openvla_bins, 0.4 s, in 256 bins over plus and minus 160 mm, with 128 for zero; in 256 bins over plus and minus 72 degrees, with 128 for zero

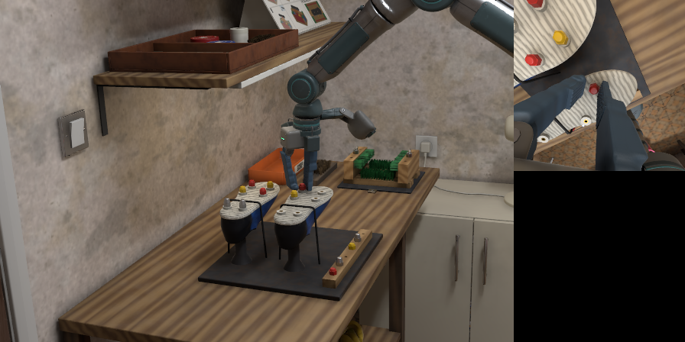R 119 33 1850, 1 94 34, 94 -12 31, 23. Camera 1557, -5 -96 -29

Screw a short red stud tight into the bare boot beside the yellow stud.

128 128 128 128 135 131 27
